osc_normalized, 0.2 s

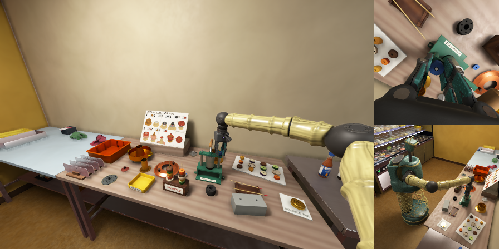R 853 -286 1007, 1 0 -100, 0 100 0, 28. Base. Camera 144 -9 1452, 94 -8 -32, -8 -100 0

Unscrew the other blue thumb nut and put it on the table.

[0.000, 0.000, 0.000, 0.003, 0.006, 0.525, 0.32, 0.000, 0.000, 0.000]
